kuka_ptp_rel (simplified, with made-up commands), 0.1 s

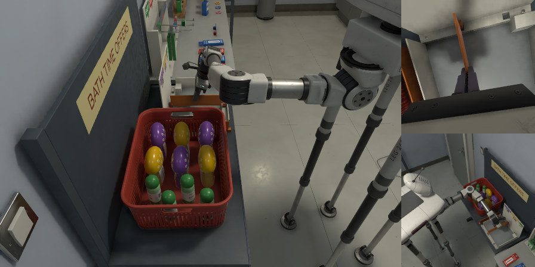R joints 11 95 102 95 106 76 -90, 599 -475 67, 31 -12 -94, -34 -94 1, 3. Torso joints 650. Base. Camera 908 552 839, -22 -70 -68, -95 33 -2

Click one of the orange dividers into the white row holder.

PTP_REL {A1 0.04, A2 -0.31, A3 0.31, A4 -0.09, A5 0.34, A6 -0.26, A7 -0.09}
GRIP(0.5)
